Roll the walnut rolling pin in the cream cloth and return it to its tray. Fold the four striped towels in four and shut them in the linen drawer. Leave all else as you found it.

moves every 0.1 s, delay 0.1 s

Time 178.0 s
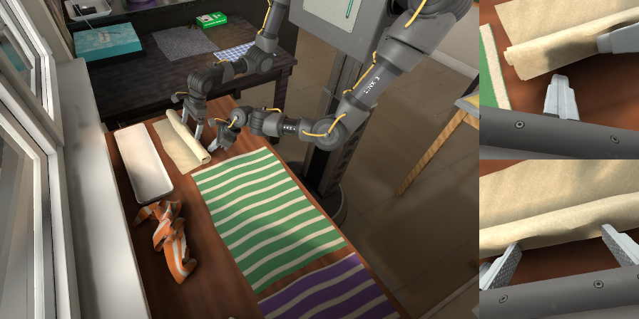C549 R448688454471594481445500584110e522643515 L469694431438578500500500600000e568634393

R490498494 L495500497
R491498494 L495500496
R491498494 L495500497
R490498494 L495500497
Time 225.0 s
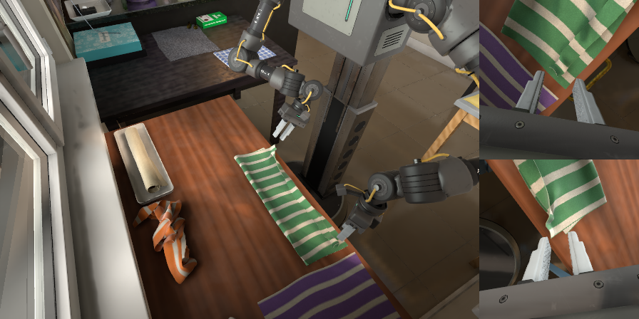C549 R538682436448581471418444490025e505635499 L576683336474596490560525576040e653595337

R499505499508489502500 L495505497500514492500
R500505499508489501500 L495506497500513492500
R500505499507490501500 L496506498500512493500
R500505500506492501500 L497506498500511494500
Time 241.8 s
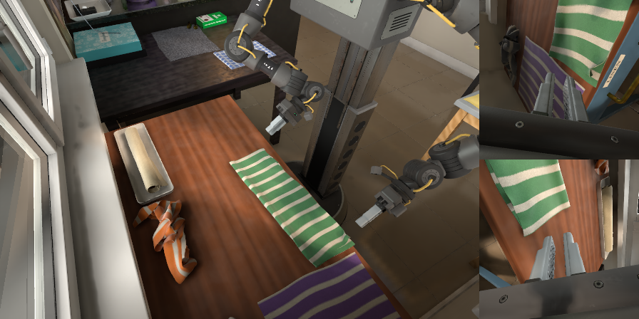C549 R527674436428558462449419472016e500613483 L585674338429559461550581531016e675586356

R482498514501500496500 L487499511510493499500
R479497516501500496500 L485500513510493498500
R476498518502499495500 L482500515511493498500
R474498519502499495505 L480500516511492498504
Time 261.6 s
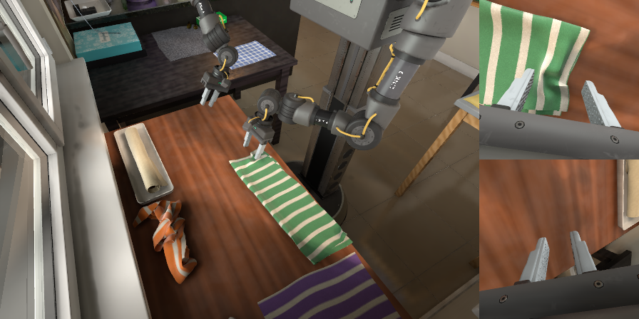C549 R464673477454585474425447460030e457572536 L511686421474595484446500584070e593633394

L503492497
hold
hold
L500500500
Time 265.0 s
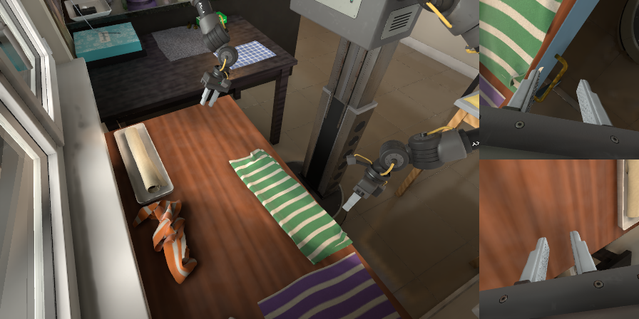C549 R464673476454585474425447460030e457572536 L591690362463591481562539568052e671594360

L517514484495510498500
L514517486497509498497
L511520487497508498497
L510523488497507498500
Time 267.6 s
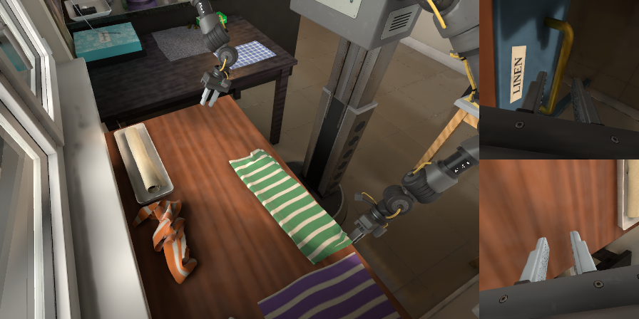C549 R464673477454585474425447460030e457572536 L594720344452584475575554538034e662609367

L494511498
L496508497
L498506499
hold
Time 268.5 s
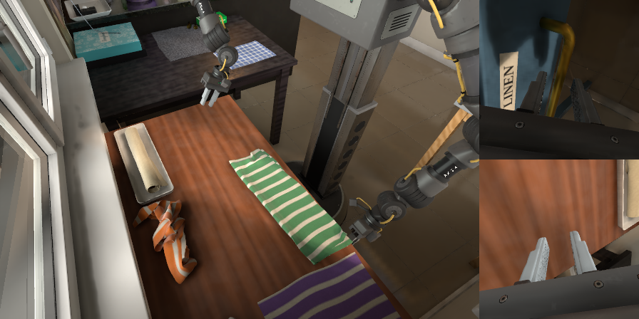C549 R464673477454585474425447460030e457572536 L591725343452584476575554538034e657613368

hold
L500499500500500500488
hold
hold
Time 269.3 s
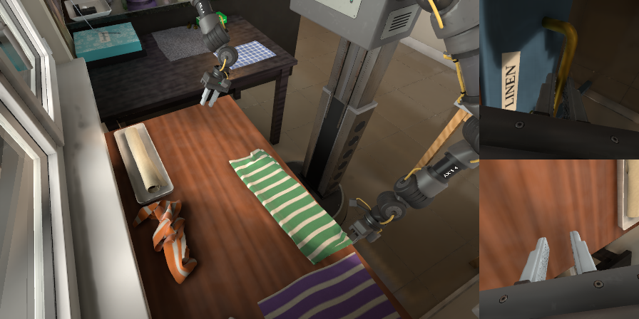C549 R464673476454585474425447460030e457572536 L591725343452584476575554539011e657613368

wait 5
L502500501
L504501502
L507501503
L508501504
L508501504
L507501504
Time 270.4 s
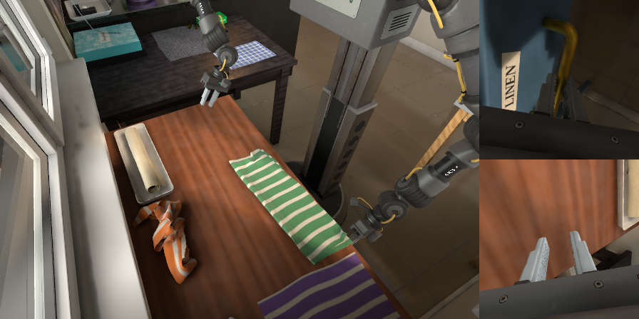C549 R464673477454585474425447460030e457572536 L592725344451584475575554538011e658612368

L508501504499501499500
L508501504
L508501504
L508501504
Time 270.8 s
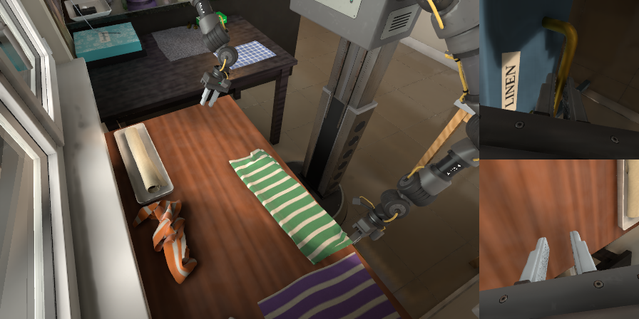C549 R464673476454585474425447460030e457572536 L594725345451584475574555538011e659612369

L507501504
hold
hold
L503501501
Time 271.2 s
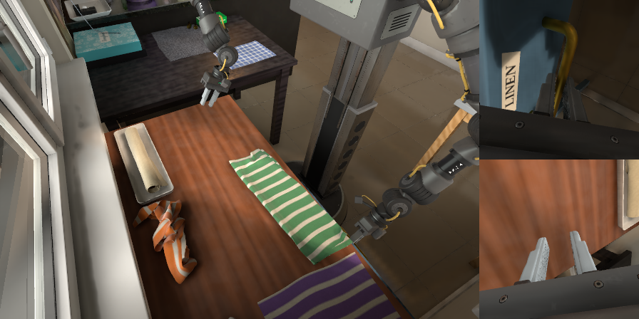C549 R464673476454585474425447460030e457572536 L596725346451584475574555538011e661612370

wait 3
L504501502
L506501503
L509501505
L512501506
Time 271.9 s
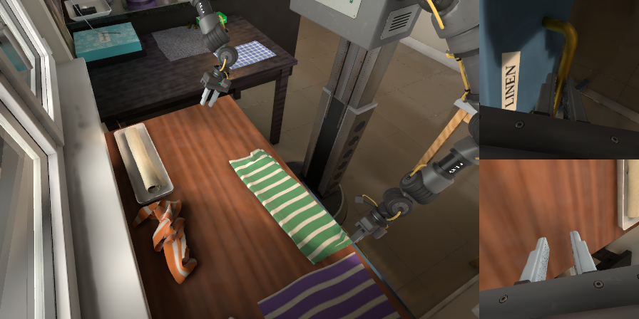C549 R464673476454585474425447460030e457572536 L597725346451584475574555538011e661611370

L515501507
L517501508
L519501509
L520501510
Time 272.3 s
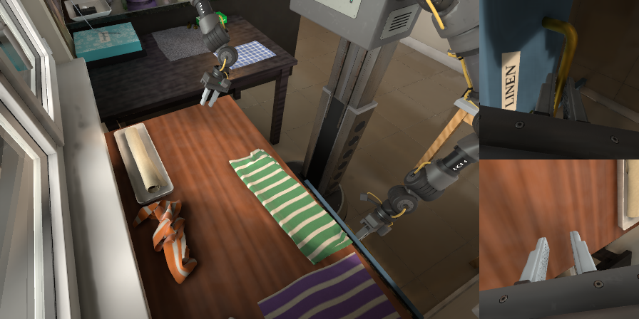C549 R464673477454585474425447460030e457572536 L602725349451584475574555538011e664610371

L522501510
L523501511
L524501511
L525500512
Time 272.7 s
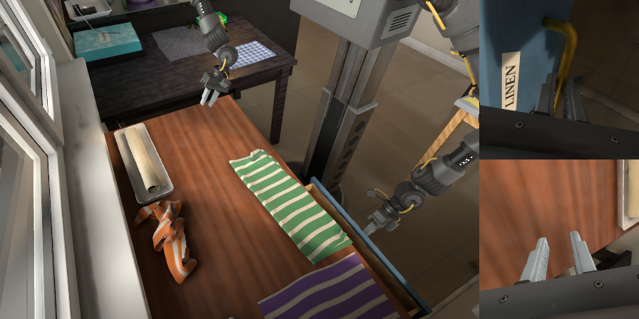C549 R464673477454585474425447460030e457572536 L610725353451584475574555538011e668609373

L526500512
L526500512
L526500512
L526500512
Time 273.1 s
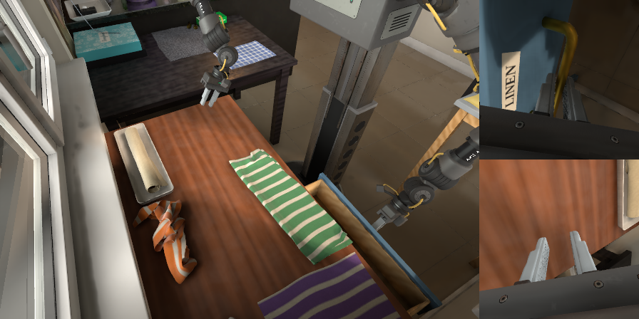C549 R464673476454585474425447460030e457572536 L619725357451584475574555538011e672607377

L525500511
L525500511
L524500510
L523500510
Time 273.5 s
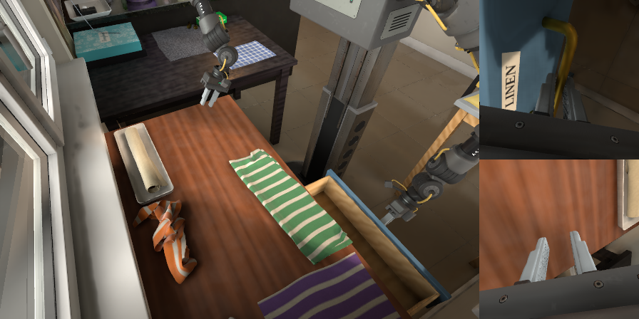C549 R464673476454585474425447460030e457572536 L628725362451584475574555538011e675605380

L522500509
L520500508
L519500507
L516500506
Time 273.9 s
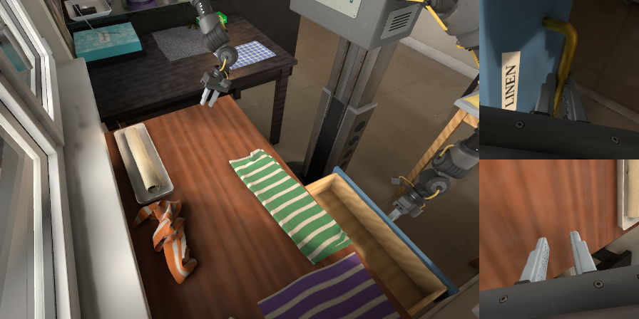C549 R464673477454585474425447460030e457572536 L636725366451584475574555538011e678604383

L514500505
L511500503
L508500502
L506500501
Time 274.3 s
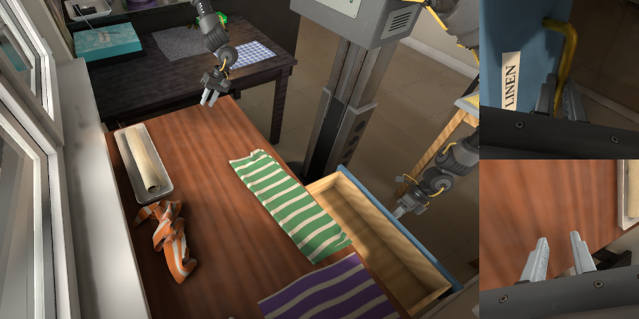C549 R464673477454585474425447460030e457572536 L639725368451584475574555538011e679604385

hold
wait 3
L505500500
L507500502
L509501503
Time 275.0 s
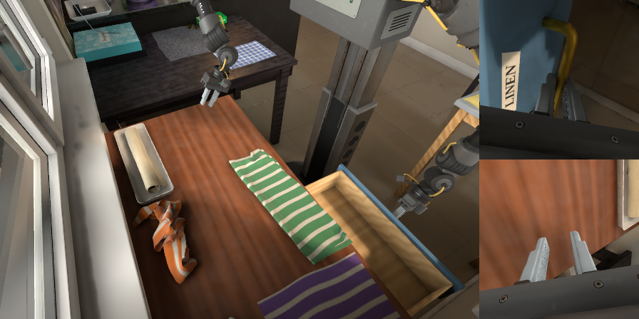C549 R464673477454585474425447460030e457572536 L640725368451584475574555538011e679603385

L509501503
L509501503
L509501502
L509500502
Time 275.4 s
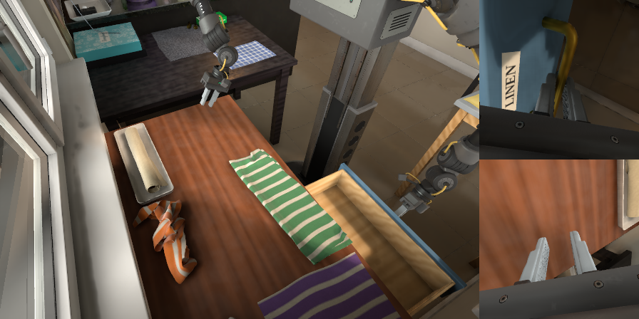C549 R464673477454585474425447460030e457572536 L643725369451584475574555538011e680603386

L509500502
L508500502
L508500502
L508500502
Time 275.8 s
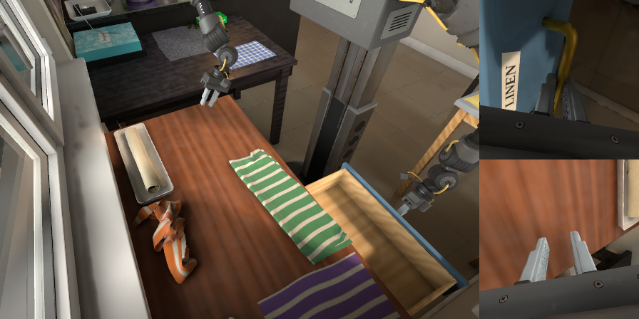C549 R464673477454585474425447460030e457572536 L645725370451584475574555538011e680603388

L509500502
L509500502
L509500502
L509500502
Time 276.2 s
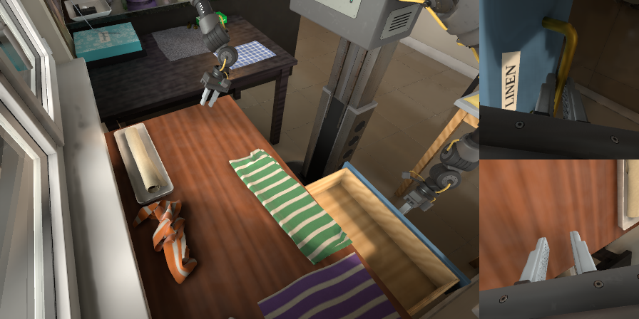C549 R464673477454585474425447460030e457572536 L647725372451584475574555538011e681603389

L509500502
L509500502
L509500502
L509500502
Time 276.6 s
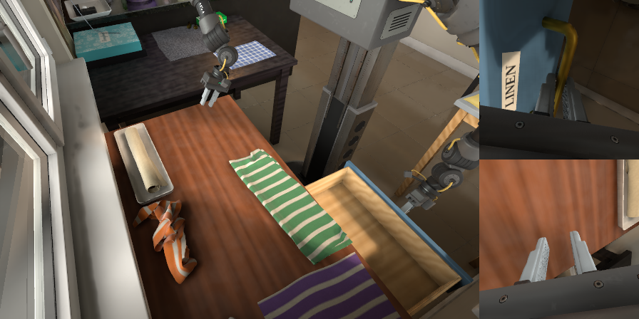C549 R464673477454585474425447460030e457572536 L649725373451584475574555538011e681603390

L509500502499501498500
L509500502
L509500502
L509500502
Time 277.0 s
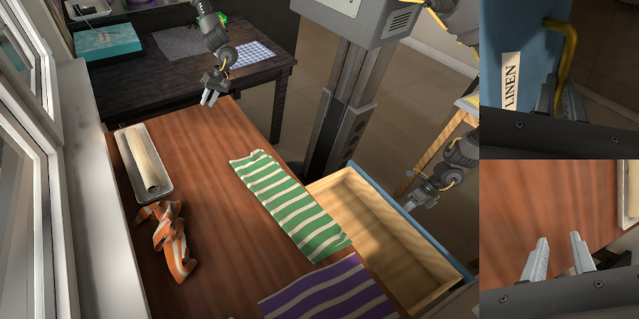C549 R464673477454585474425447460030e457572536 L651725374451584476575555538011e682603391

L509500502
L509500502
L509500502
L509500502
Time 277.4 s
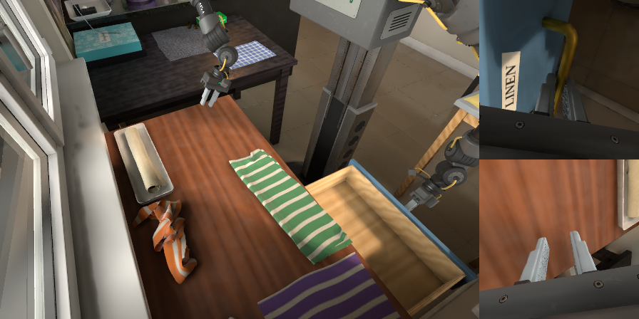C549 R464673477454585474425447460030e457572536 L654725375451584476575555538011e682603392

L509500502
L508500502
L509500502
L509500502
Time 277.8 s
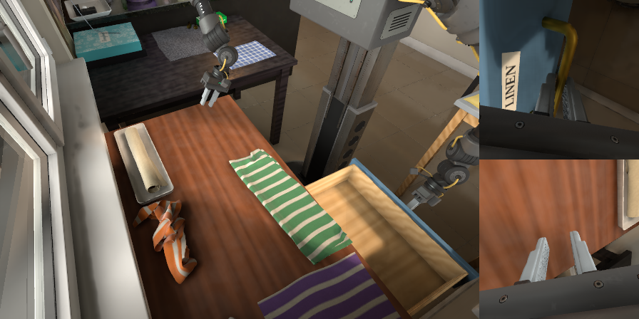C549 R464673477454585474425447460030e457572536 L656725376451584476575555538011e682603393

L509500502
L509500502
L509500502
L509500502
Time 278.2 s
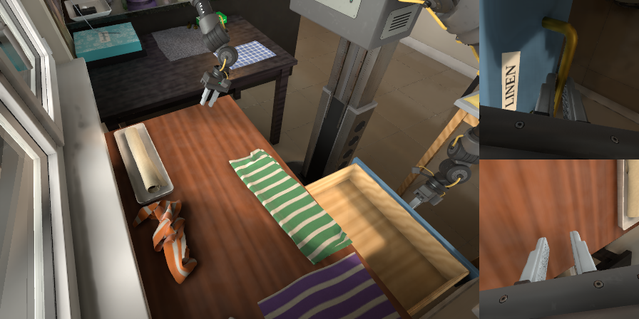C549 R464673477454585474425447460030e457572536 L658725377451584476575555538011e682603394

L509500502
L509500502
L509500502
L509500502
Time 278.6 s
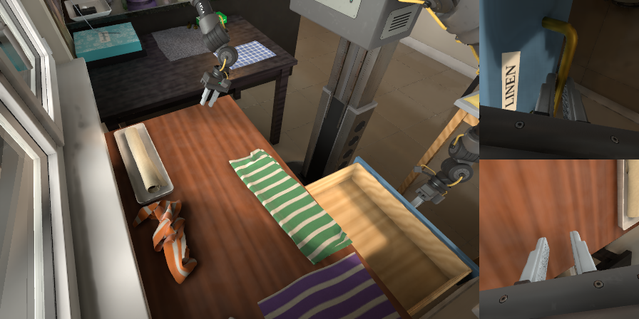C549 R464673477454585474425447460030e457572536 L660725378451584476575555538011e683603396

L509500502
L509500502
L509500501
L509500501
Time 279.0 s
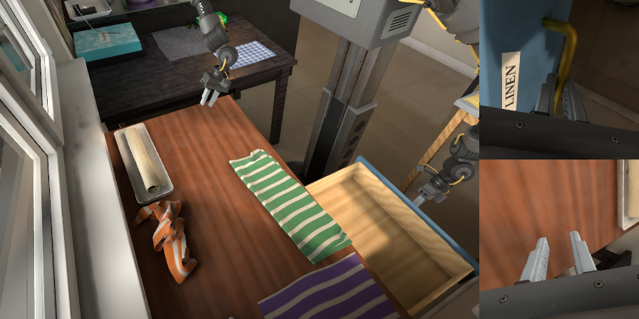C549 R464673477454585474425447460030e457572536 L663725380451584476575555538011e683603397

L509500501
L509500501
L509500501
L509500501
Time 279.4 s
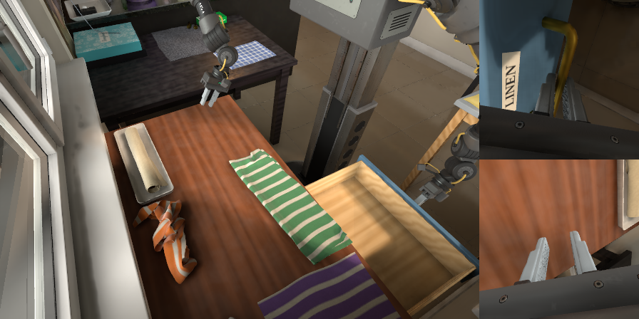C549 R464673477454585474425447460030e457572536 L665725381451584476575555538011e683604398

L508500501
hold
hold
hold
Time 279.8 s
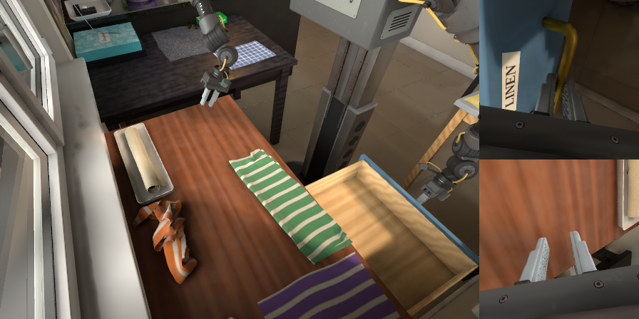C549 R464673477454585474425447460030e457572536 L667725382451584476575555538011e683604399

L503500498499501498510
L503500498499500498520
hold
L501500500499500499511
L502497502
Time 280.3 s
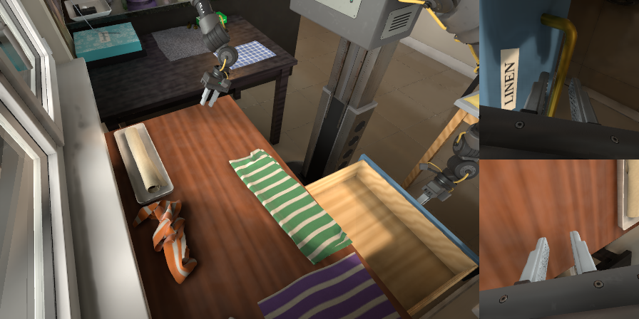C549 R465673477454585474425447460030e457572536 L667725381452584475575554538031e683604399

L505493504
L509488505
L511485506
L510481505
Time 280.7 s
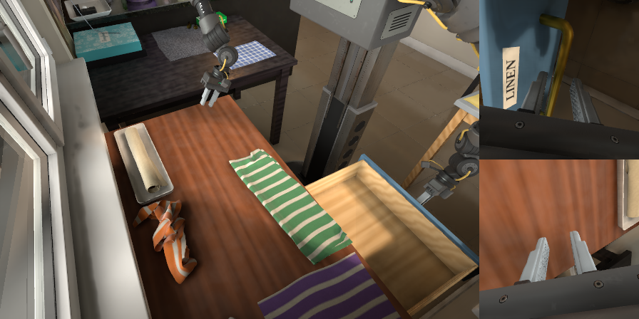C549 R464673477454585474425447460030e457572536 L669722382453584475576554538032e685601399

L507479503500500500503
L503476502501499499500
L499473501503497499500
L495469500504495498500
